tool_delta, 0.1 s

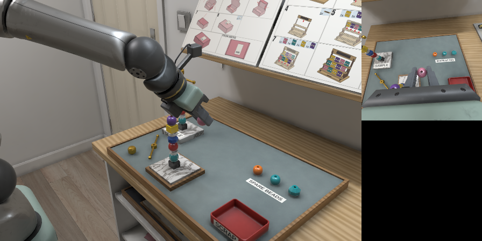R 38 325 667, 50 77 40, 62 0 -78, 26. Camera 525, -2 44 90, 100 4 0

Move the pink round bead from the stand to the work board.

R488511550500500500475
